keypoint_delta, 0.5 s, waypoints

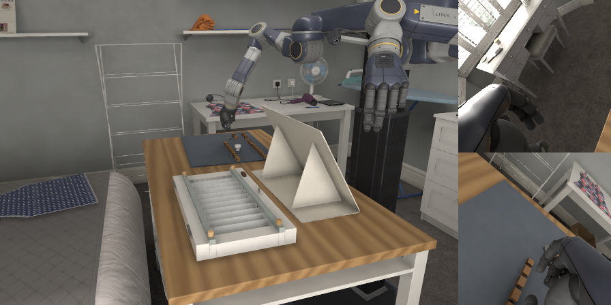R -25 392 1523, 2 100 -1, -27 1 96, 20, tips 16 23 106, 17 71 108, 6 43 74, -10 41 65, -21 39 59. L 287 163 672, 0 100 0, 29 0 96, 21, tips 14 -29 124, 24 -65 126, 6 -65 125, -10 -40 66, -21 -39 60. Base. Camera 490, -1 31 95, 100 2 0

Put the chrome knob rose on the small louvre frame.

R515519642497500497495500506t500500500i500500500m500500500r500500500l500500500 L500500500501501503498501495t500500500i500500500m500500500r500500499l500500500 B500500500
